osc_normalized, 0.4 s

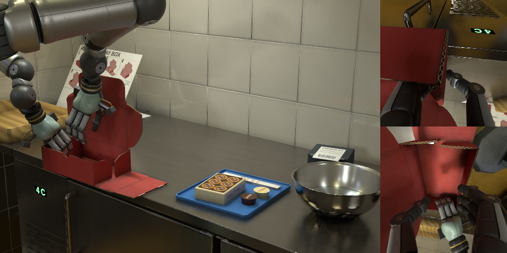R 490 -18 139, 10 31 -95, -98 -14 -15, 54, tips 0 -37 145, 23 36 147, 0 35 146, -23 36 147. L 503 132 33, 48 -8 -87, 4 100 -8, 4, tips 0 11 143, 23 -11 145, 0 -10 145, -23 -9 145. Base. Camera -558 -1325 632, 73 63 -28, 65 -76 0

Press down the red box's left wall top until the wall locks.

[0.097, 0.137, -0.016, -0.054, -0.005, 0.052, 0.39, 0.000, 0.044, 0.000, 0.000, -0.042, 0.000, 0.000, -0.033, 0.000, 0.000, -0.038, 0.000, 0.000, 0.000, 0.000, 0.000, 0.000, 0.000, 1.00, 0.000, 0.000, 0.000, 0.000, 0.000, 0.000, 0.000, 0.000, 0.000, 0.000, 0.000, 0.000, 0.000, 0.000, 0.000]
